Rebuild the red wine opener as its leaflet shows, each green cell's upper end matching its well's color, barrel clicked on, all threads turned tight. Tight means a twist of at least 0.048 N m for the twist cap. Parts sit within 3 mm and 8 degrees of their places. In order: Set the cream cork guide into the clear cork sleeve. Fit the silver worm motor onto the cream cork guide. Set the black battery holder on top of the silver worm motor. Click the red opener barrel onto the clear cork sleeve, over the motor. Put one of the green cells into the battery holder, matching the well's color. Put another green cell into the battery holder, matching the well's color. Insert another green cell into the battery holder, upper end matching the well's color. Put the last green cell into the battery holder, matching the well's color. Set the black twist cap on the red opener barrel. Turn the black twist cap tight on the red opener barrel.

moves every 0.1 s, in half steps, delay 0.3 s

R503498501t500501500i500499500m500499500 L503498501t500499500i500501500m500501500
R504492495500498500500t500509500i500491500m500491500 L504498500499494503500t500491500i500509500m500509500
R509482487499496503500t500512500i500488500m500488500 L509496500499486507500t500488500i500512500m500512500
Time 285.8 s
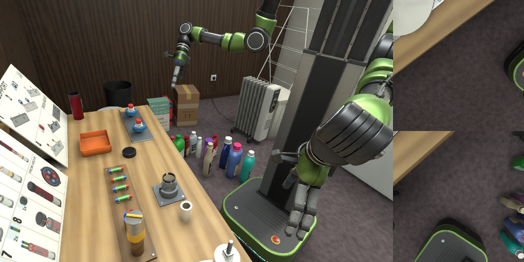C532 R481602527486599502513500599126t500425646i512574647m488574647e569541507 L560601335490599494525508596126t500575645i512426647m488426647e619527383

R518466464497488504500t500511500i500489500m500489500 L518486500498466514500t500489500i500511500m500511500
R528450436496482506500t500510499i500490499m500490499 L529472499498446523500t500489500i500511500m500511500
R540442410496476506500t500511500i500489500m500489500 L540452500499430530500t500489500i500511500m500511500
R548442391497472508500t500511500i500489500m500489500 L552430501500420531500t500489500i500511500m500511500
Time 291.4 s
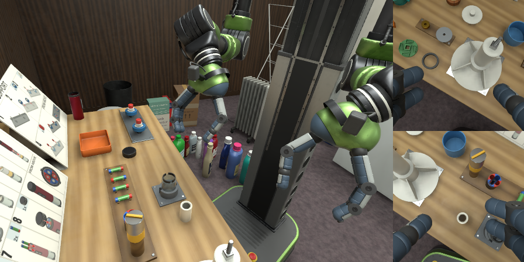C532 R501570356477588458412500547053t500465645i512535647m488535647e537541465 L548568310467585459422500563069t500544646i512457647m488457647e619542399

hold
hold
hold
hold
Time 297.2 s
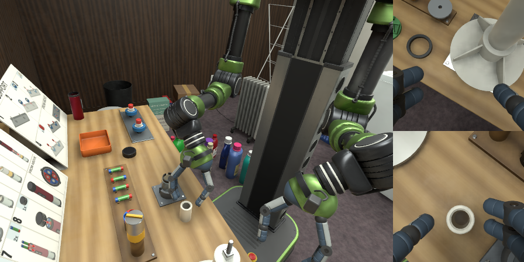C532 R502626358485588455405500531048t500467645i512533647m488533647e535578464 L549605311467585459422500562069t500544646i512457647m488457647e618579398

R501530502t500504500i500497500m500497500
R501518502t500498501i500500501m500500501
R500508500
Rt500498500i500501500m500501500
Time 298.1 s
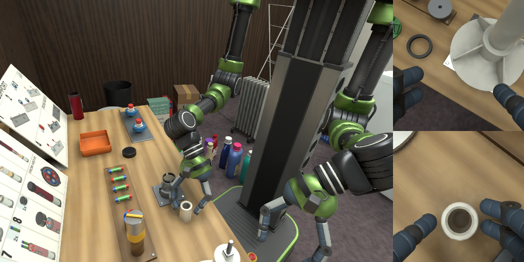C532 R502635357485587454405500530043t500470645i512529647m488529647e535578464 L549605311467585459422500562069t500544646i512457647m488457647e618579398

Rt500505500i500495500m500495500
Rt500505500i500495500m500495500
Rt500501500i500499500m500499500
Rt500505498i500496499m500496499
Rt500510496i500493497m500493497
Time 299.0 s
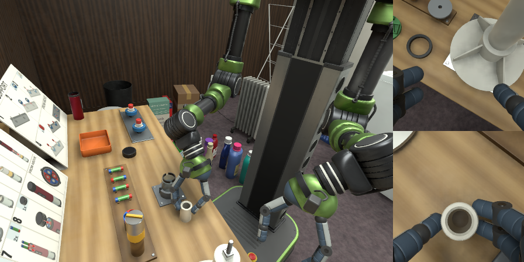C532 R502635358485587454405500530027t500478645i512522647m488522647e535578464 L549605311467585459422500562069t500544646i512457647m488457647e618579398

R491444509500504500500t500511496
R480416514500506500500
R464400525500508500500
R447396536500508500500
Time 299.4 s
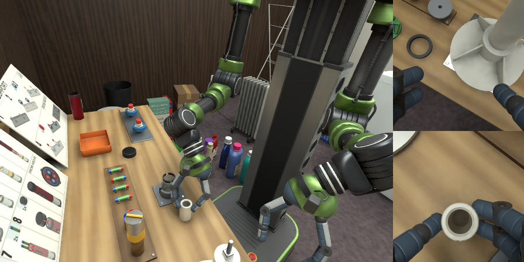C532 R502632358485587454405500530027t500478645i512522646m488522647e535578464 L549605311467585459422500562069t500544646i512457647m488457647e618579398

R432414548500508500500
R425438551500508500500
R437468543500508500500
R455488532
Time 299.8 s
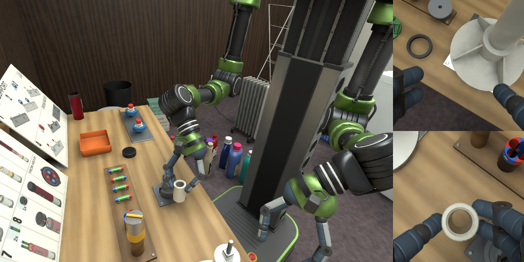C532 R495616362483588455406500534026t500478645i512522646m488522647e535578466 L549605311467585459422500562069t500544646i512457647m488457647e618579398

R478500518
L501498502
hold
hold
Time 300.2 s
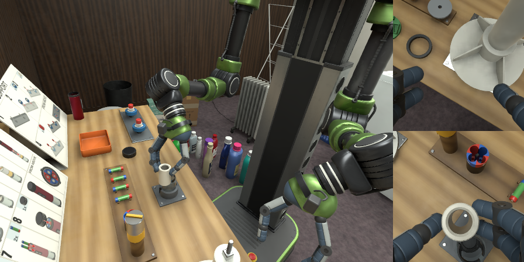C532 R485610369482587455408500538026t500478645i512522646m488522647e533578466 L549605311467585459422500562069t500544646i512457647m488457647e618579398

R502500508503500501500
R506502520
R512506537505500502500
R516512550507500501500
R516518550507500501500
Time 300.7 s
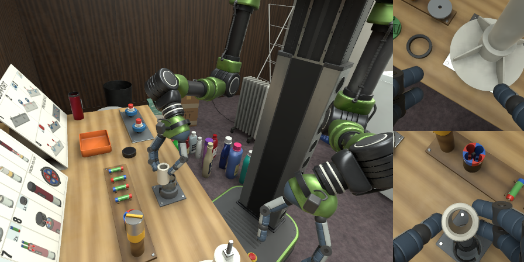C532 R484611370482588456408500538026t500478645i512522646m488522647e533578466 L549605311467585459422500562069t500544646i512457647m488457647e618579398

R515524542505500502500
R509530527
R505536513503500501500
R501540506
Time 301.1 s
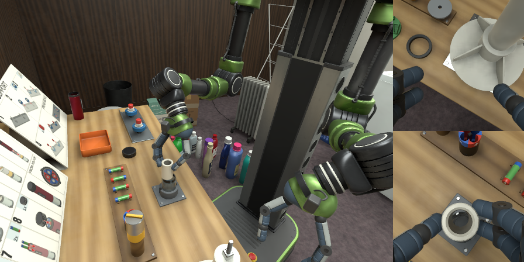C532 R487613378481589459408498538026t500478645i512522646m488522647e536579471 L549605311467585459422500562069t500544646i512457647m488457647e618579398

R502540504
R501532502
R501522502t500508498i500493498m500492498
R501510502t500503499i500497499m500497499
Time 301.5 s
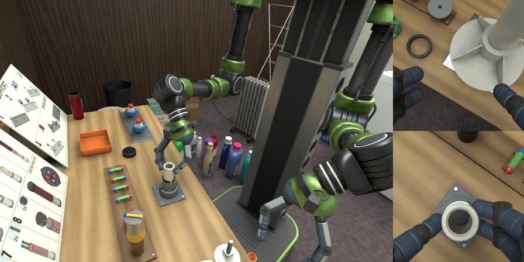C532 R487620380481590460408497538026t500478645i512522646m488522647e539579473 L549605311467585459422500562069t500544646i512457647m488457647e618579398

R501504502t500499500i500501500m500501500
Rt500498500i500502500m500502500
Rt500497500i500503500m500503500
Rt500496500i500504500m500504500
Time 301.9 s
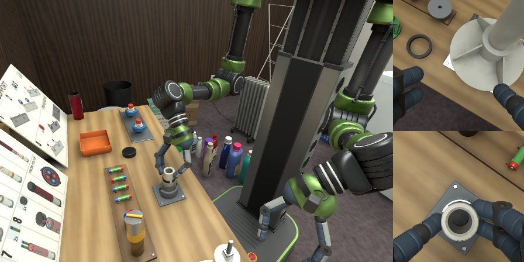C532 R487624380481590460408497538028t500478645i512522647m488523647e539579474 L549605311467585459422500562069t500544646i512457647m488457647e618579398

Rt500493500i500507500m500507500
Rt500494500
hold
Rt500498500m500501500
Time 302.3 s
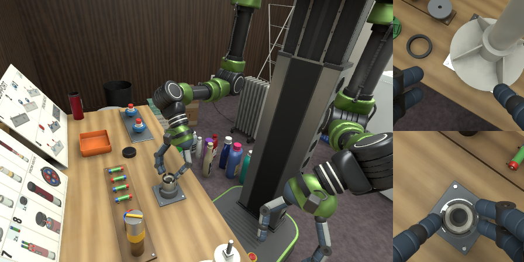C532 R487624380481590460408497538035t500474645i512526647m488526647e539579474 L549605311467585459422500562069t500544646i512457647m488457647e618579398

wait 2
R500486500
R499470498498498501500t500496500i500504500m500504500
R495442482497492499500t500493500i500507500m500507500
R489420465496488500500m500506500
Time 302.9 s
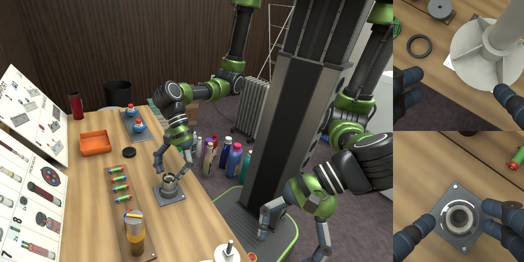C532 R487624380481590460408497538045t500468645i512531647m488531647e539579474 L549605311467585459422500562069t500544646i512457647m488457647e618579398

R481408436493482499500
R474412414493480499500
R468426393493478499500
R466440380493478499500
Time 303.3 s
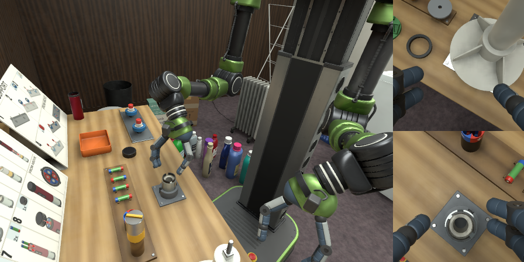C532 R486614376482589458406497534057t500462645i512536647m488536647e536579471 L549605311467585459422500562069t500544646i512457647m488457647e618579398

R463456375493478499500
R462468373493478499500
R463488375491478500500
R466504385492480502500
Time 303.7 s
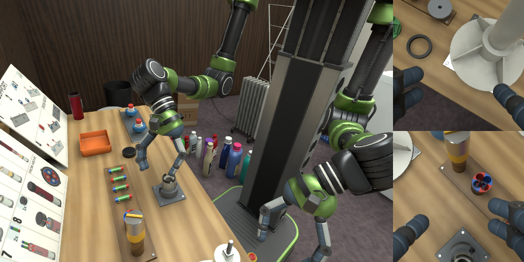C532 R481602358489587453402499522058t500462645i512537647m488537647e524575455 L549605311467585459422500562069t500544646i512457647m488457647e618579398

R475520412494484501500
R484522443496488500500
R494518474
hold
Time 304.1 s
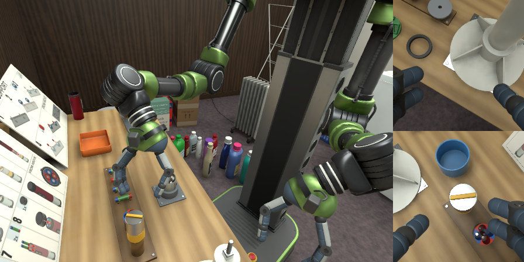C532 R474600336495585448400500509058t500462645i512537647m488537647e512565437 L549605311467585459422500562069t500544646i512457647m488457647e618579398

hold
hold
hold
R499506503t500504500i500496500m500496500
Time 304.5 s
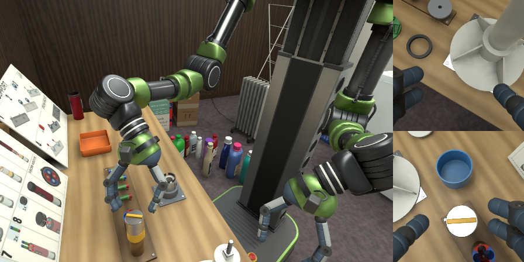C532 R473603330498585447400500505058t500462645i512537647m488537647e508560431 L549605311467585459422500562069t500544646i512457647m488457647e618579398

R499514503t500503500i500498500m500498500
R499530503t500507499i500494499m500494499
R499540503t500501500i500499500m500498500
R499548503t500506499i500495499m500495499
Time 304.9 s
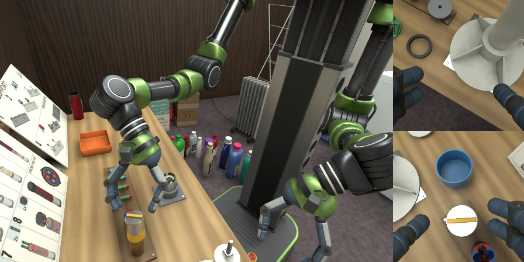C532 R473603331498584447400500505056t500463645i512536647m488536647e508560431 L549605311467585459422500562069t500544646i512457647m488457647e618579398

R499544503t500500501i500499500m500499500
R501532502
R501520502t500503501i500497501m500497501
Rt500505500i500496500m500496500
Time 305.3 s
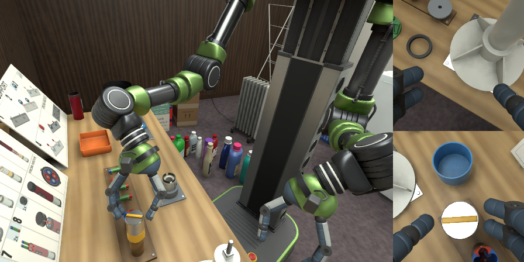C532 R473610331498584447400500505047t500468645i512532646m488532646e508560431 L549605311467585459422500562069t500544646i512457647m488457647e618579398

Rt500505500i500495500m500495500
Rt500505500i500495500m500495500
Rt500505500i500495500m500495500
Rt500501500i500496500m500495500
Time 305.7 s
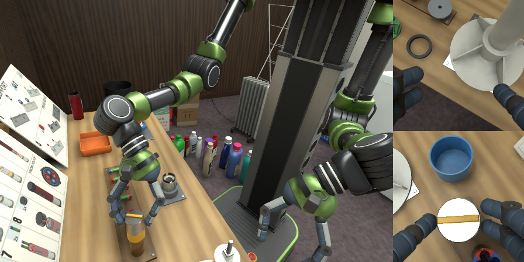C532 R473614331498584447400500505041t500471646i512529646m488529647e508559431 L549605311467585459422500562069t500544646i512457647m488457647e618579398

Rt500502500i500499500m500499500
Rt500507498i500497499m500496499
Rt500513496i500493498m500493498
Rt500515495i500491497m500490497
R501496502t500513496i500490498
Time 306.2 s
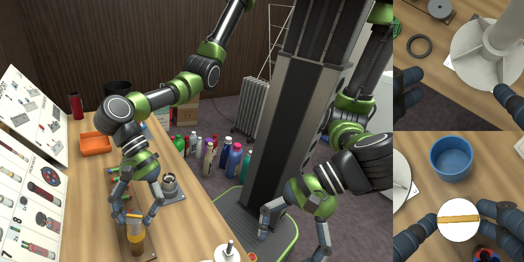C532 R473614331497584447400500505036t500472646i512526647m488525647e508559431 L549605311467585459422500562069t500544646i512457647m488457647e618579398

R501486502t500513496i500490497m500489497
R501470502
R501446502
R502424504
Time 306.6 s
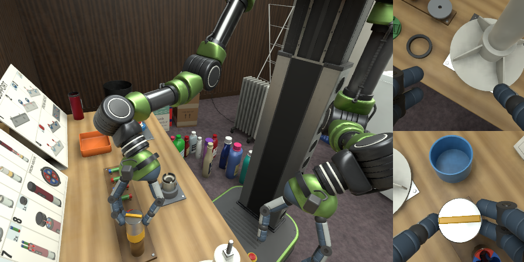C532 R473614331497585447400500505033t500475645i512526646m488526647e508559431 L549605311467585459422500562069t500544646i512457647m488457647e618579398

R504410507498506501500
R505406515498512501500
R513416534500526500500
R520428557500538500500
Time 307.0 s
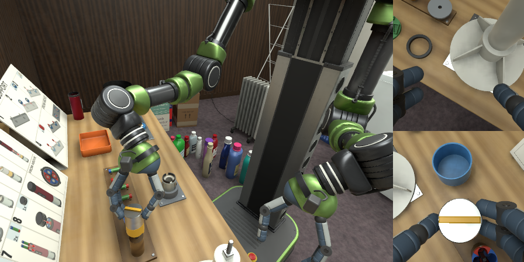C532 R473607331497585447400500505033t500475645i512525646m488525647e508560431 L549605311467585459422500562069t500544646i512457647m488457647e618579398

R529450579500550500500
R532464594500554500500
R535476599500556500500
R534484602500556500500
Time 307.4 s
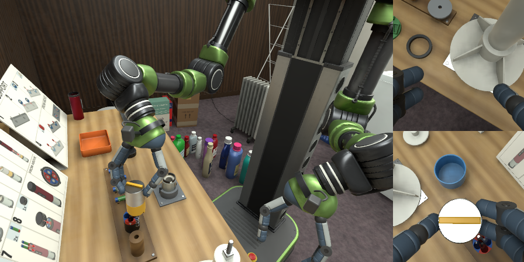C532 R474592335490584447402500518033t500475645i512525646m488525647e512564436 L549605311467585459422500562069t500544646i512457647m488457647e618579398

R534492602498556501500
R535500604498556501500
R534508602500556500500
R535516599500556500500
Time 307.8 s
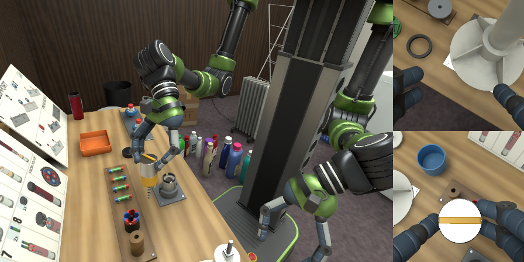C532 R479588352474585454413500549033t500475645i512525646m488525647e524574451 L549605311467585459422500562069t500544646i512457647m488457647e618579398

R529530588500552500500
R526542577500548500500
R517546552500536500500
R510540529500522500500
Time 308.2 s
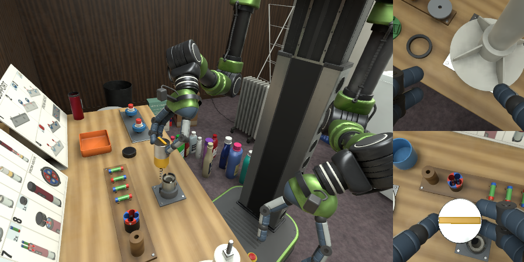C532 R484589369460584465434500575033t500475645i512525646m488525647e537579468 L549605311467585459422500562069t500544646i512457647m488457647e618579398

R504526512
R503512505500504500500
hold
hold
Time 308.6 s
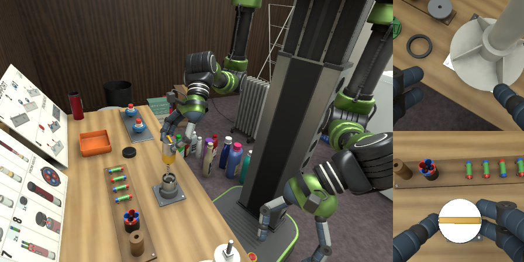C532 R488596380453584475453500588033t500475645i512525646m488525647e544579480 L549605311467585459422500562069t500544646i512457647m488457647e618579398

hold
R500500500502496499500
R500502500502492499500
R500510500504488498500
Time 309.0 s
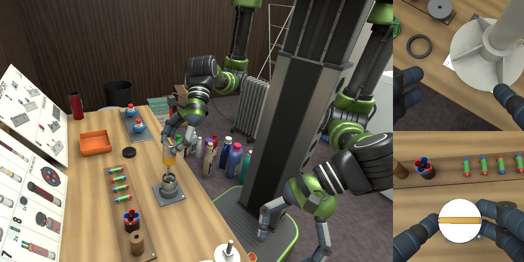C532 R488598380452585476455500589033t500475645i512525646m488525647e545579481 L549605311467585459422500562069t500544646i512457647m488457647e618579398

R500518500505488497500
R501530502
R501540502504496498500
R501548502
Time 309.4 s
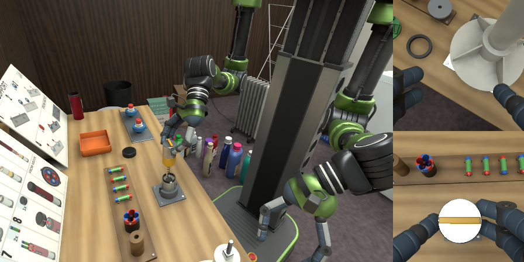C532 R488599380454585475451499587033t500475645i512525646m488525647e544579481 L549605311467585459422500562069t500544646i512457647m488457647e618579398

R501548502
R501538502
R501526502
R501514502
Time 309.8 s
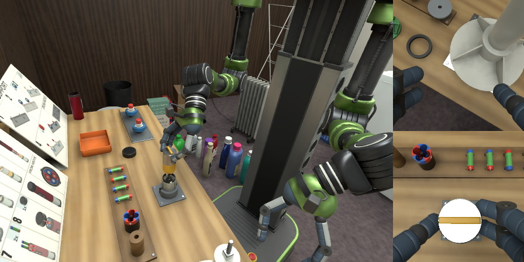C532 R488606380456586475448498586033t500475645i512525646m488525647e544579481 L549605311467585459422500562069t500544646i512457647m488457647e618579398

hold
hold
Rt500512497m500488497
hold
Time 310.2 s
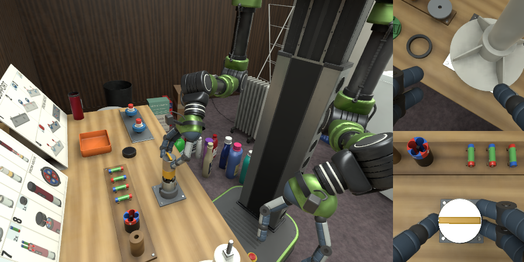C532 R488611380456586475448498586033t500475645i512525646m488525647e545579482 L549605311467585459422500562069t500544646i512457647m488457647e618579398

hold
R502500504499500498500
R502504504
R502506504
R504508503
R503510501
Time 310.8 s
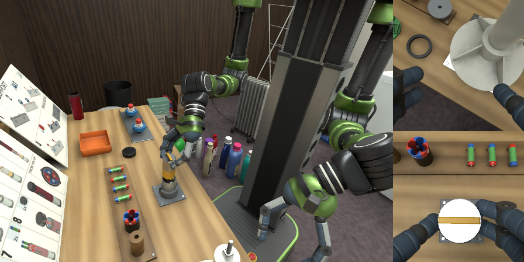C532 R488611380456586475448498586033t500475645i512525646m488525647e545579482 L549605311467585459422500562069t500544646i512457647m488457647e618579398

R503510501
R501508502
R501504502
R501502502
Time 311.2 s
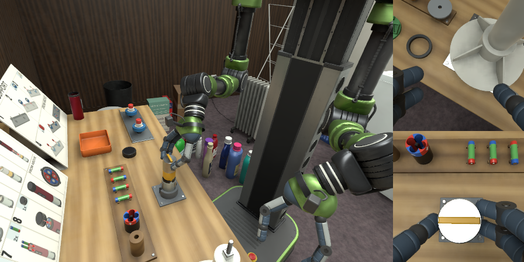C532 R488612380457587475448499586033t500475645i512525646m488525647e545579483 L549605311467585459422500562069t500544646i512457647m488457647e618579398

R501500502t500509498i500493499m500491498
R501500502t500503499i500498499m500497499
Rt500499500i500501500m500501500
Rt500498500i500502500m500502500
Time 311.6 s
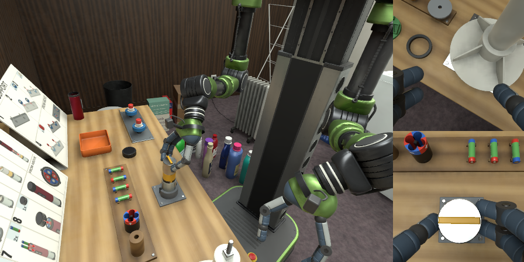C532 R488614380457587475448499586033t500475645i512525646m488525647e545579483 L549605311467585459422500562069t500544646i512457647m488457647e618579398

Rt500497500i500503500m500503500
Rt500496500i500504500m500504500
Rt500492500i500507500m500507500
Ri500505500
hold
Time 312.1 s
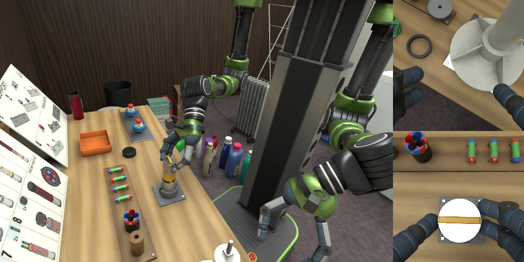C532 R488614380457587475448499586039t500472645i512528646m488528647e546579483 L549605311467585459422500562069t500544646i512457647m488457647e618579398

Ri500502500
hold
hold
R501490502
R501478502
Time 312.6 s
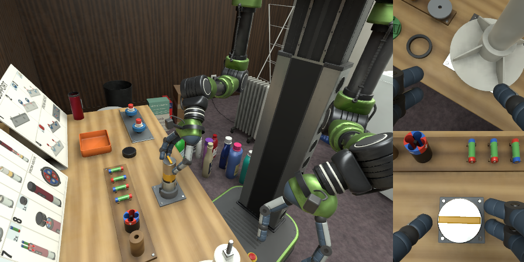C532 R488614380456587475448499586052t500465645i512534646m488534647e546579483 L549605311467585459422500562069t500544646i512457647m488457647e618579398

R498460496500496500500
R492446488500490500500t500496500i500504500m500504500
R478444471498480501500
R466454450497472499500
R451478431497464499500
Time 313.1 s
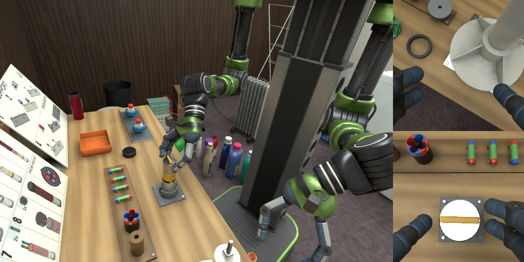C532 R488611380457587475448499585052t500465645i512534646m488534647e545579482 L549605311467585459422500562069t500544646i512457647m488457647e618579398

R445502418500458500500
R440522414498454501500
R441536415498454501500
R447550422497454499500
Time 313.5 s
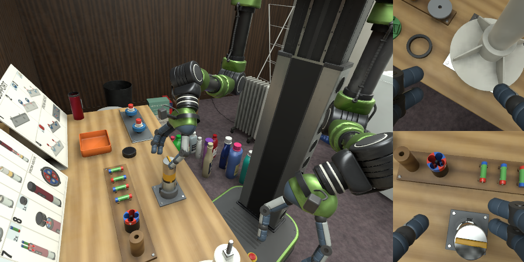C532 R483603372461586468436499577059t500461645i512537646m488537647e539579473 L549605311467585459422500562069t500544646i512457647m488457647e618579398

R450562429497456499500
R458572440497456499500
R467576454498460501500
R478564471498468501500
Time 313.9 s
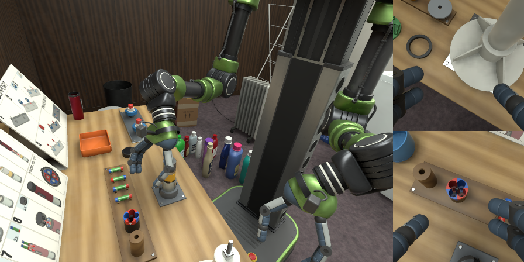C532 R473609357471586458418499557059t500461645i512537646m488538647e527576457 L549605311467585459422500562069t500544646i512457647m488457647e618579398

R488548486498478501500
R495526496
hold
R503500501500498500500
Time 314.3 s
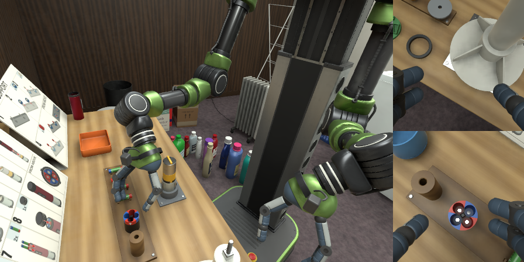C532 R467622347482586452406500535059t500461645i512537646m488538647e516570447 L549605311467585459422500562069t500544646i512457647m488457647e618579398

hold
hold
R501504502t500504500i500496500m500496500
R499512503t500503500i500498500m500498500
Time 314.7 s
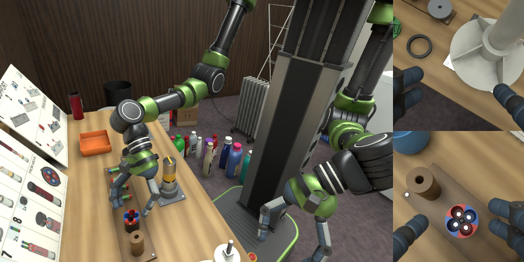C532 R466625347484585450405500530059t500461645i512537646m488538647e514569445 L549605311467585459422500562069t500544646i512457647m488457647e618579398

R499526503t500507499i500495500m500495499
R499536503500502500500t500501500i500499500m500499500
R500542504t500505500i500495500m500495500
R499538503t500500501i500500501m500500501
